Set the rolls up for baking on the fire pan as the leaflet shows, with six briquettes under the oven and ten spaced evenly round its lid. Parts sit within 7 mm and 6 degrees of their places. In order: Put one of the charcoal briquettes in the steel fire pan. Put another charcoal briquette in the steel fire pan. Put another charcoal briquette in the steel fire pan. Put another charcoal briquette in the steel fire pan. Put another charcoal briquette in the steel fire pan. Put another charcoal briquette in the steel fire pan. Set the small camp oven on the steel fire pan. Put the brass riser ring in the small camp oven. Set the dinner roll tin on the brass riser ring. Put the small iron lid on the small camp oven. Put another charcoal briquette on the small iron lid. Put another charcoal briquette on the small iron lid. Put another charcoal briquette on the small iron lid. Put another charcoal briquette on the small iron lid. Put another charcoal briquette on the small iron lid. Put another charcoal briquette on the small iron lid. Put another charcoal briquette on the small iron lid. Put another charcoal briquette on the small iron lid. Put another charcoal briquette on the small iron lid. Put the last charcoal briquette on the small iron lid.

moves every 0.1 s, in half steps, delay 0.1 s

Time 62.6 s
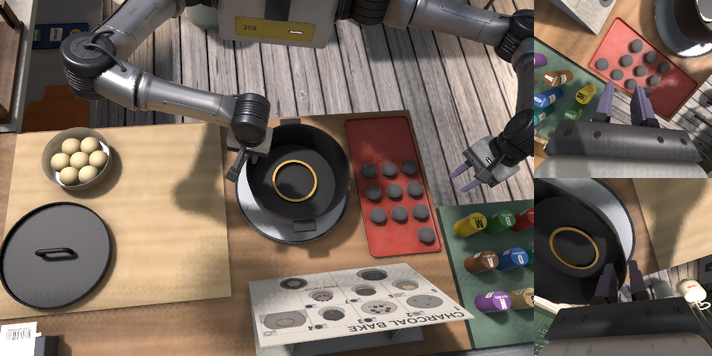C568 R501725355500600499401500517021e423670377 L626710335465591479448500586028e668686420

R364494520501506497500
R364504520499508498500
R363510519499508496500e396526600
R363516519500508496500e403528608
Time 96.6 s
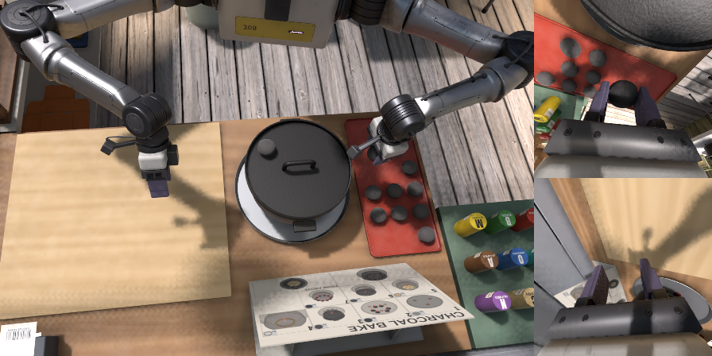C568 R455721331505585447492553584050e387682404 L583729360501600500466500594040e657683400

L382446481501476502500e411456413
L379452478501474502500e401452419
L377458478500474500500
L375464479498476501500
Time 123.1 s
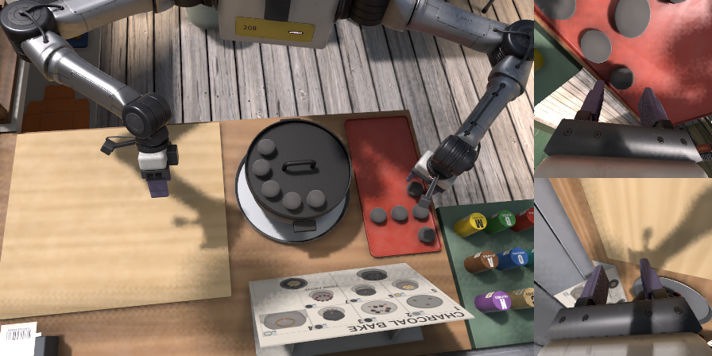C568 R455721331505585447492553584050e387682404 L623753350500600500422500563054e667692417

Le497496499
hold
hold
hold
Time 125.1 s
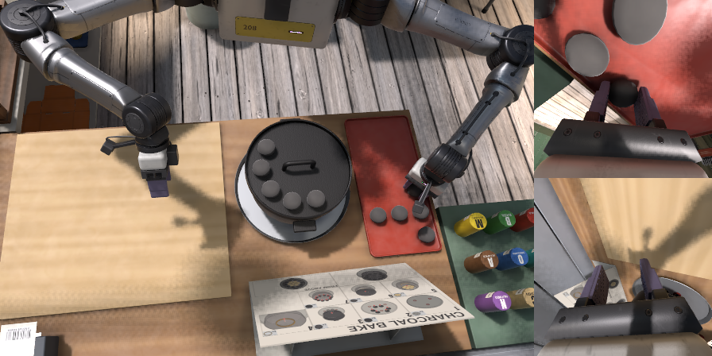C568 R455721331505585447492553584050e387682404 L623764350500600500422500563040e666694415

L498498501500500500490
L497484499
L493464499
L472438494
L446418489
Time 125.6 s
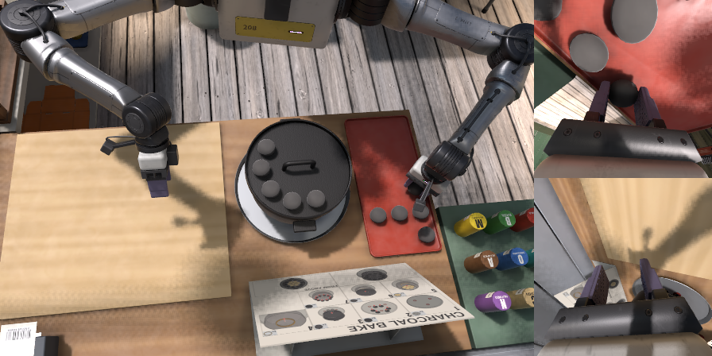C568 R455721331505585447492553584050e387682404 L622759350500600500422500563040e666693416

L419414485500498500500e477468453
L401418484500496500500
L392426483500496500500
L387432483500494500500
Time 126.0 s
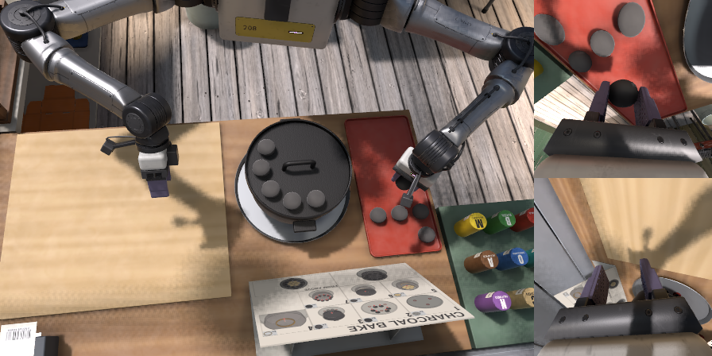C568 R455721331505585447492553584050e387682404 L604741346500600500421500561040e662687407

L385434482500494500500
L384434480e432454422
L384442480501496502500
L387452481501494502500
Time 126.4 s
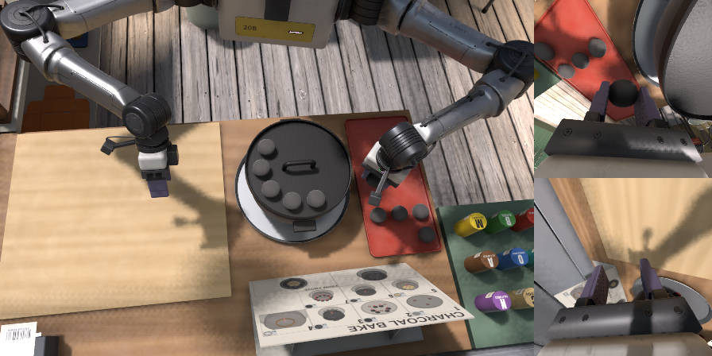C568 R455721331505585447492553584050e387682404 L580727342500600500419501559040e650680390

L394474484
L408494485500498500500
L438522491500498500500
L465538495e472510479
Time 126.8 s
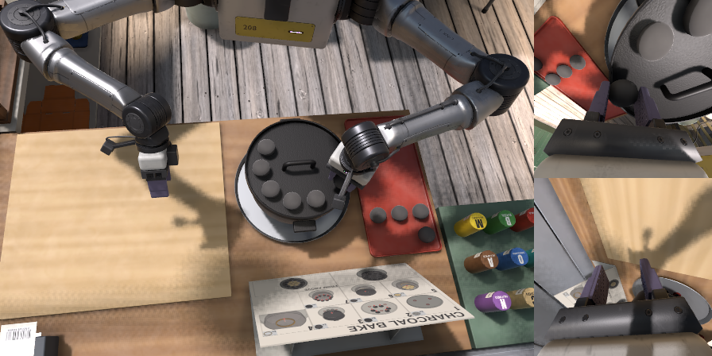C568 R455721331505585447492553584050e387682404 L559723339500600500417500556040e634675376

L488538498e490510491
L496524500
L500512500
hold
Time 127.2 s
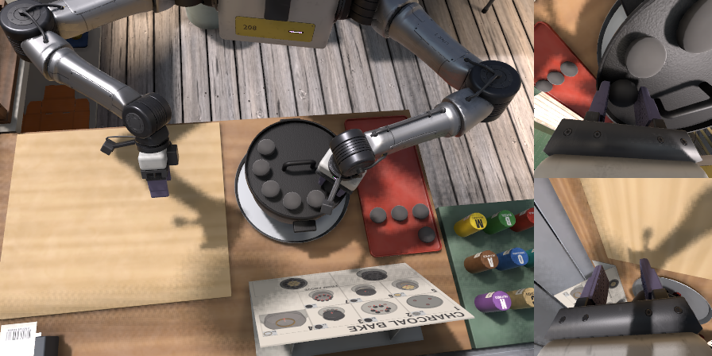C568 R455721331505585447492553584050e387682404 L556729338500600500417500556040e630677373

hold
L502502499500500500514
hold
hold
hold
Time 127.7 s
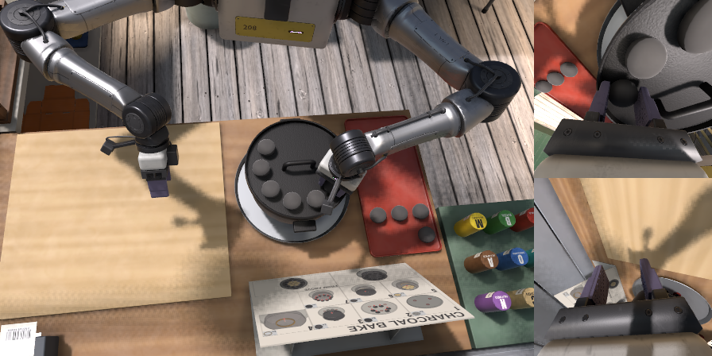C568 R455721331505585447492553584050e387682404 L556729338500600500417500556044e630677373

hold
hold
L500492500
L500478500
L506456500
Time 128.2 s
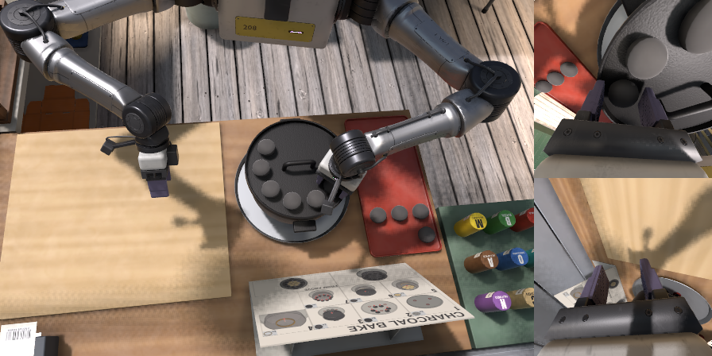C568 R455721331505585447492553584050e387682404 L556729338500600500417500556054e630677373

L520436496
L543448489500504500500
L572488482500510500500
L592530478500514500500e554522537
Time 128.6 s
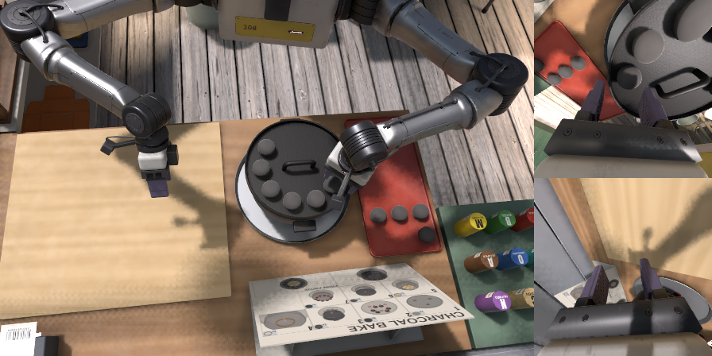C568 R455721331505585447492553584050e387682404 L561719337500600500418500557054e633673376

L597560478500516500500e558530541
L593578480500518500500
L587588480499518498500
L573590483499516498500
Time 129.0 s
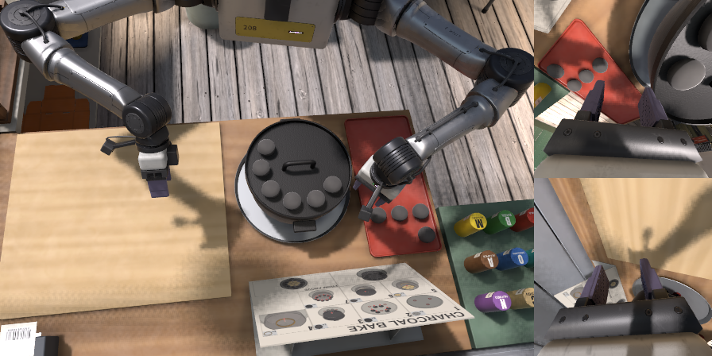C568 R455721331506585447492553584050e387682404 L580729333499600500425499566054e644679384

L558586488500516500500
L539576491500514500500
L524564495
L510546498498504501500
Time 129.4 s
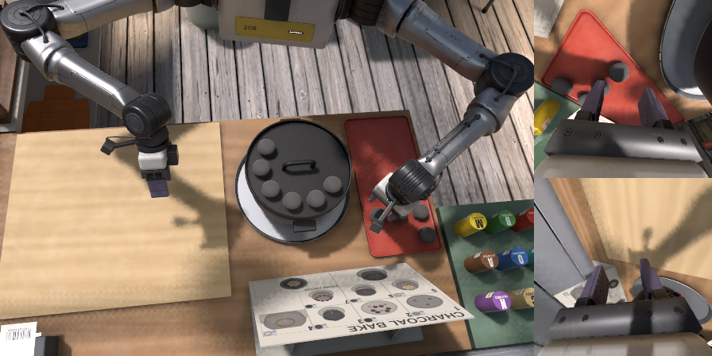C568 R455721331505585447492553584050e387682404 L593747330500600501433500574054e649688388

L504530500e500506500
L502516499
hold
L500502500
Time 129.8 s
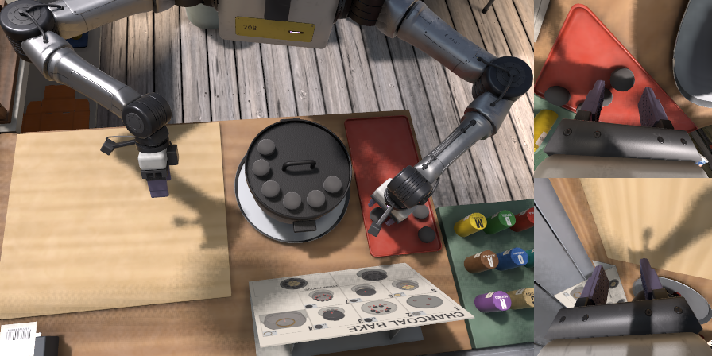C568 R455721331505585447492553584050e387682404 L595755330500600500434500575054e649691388

hold
hold
L500520500
L499540498
L500546500
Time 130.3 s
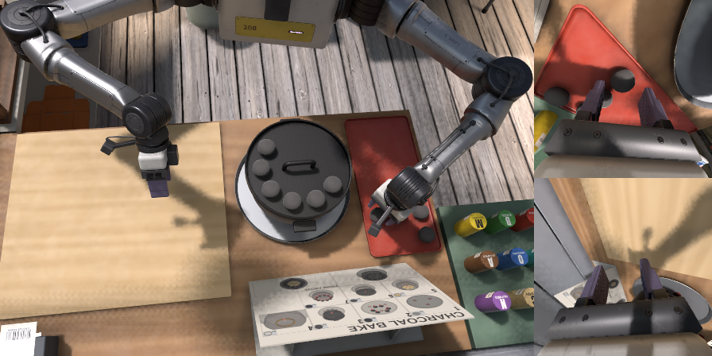C568 R455721331505585447492553584050e387682404 L595756330500600500434500575054e649691388

L500536500
L500522500
hold
hold
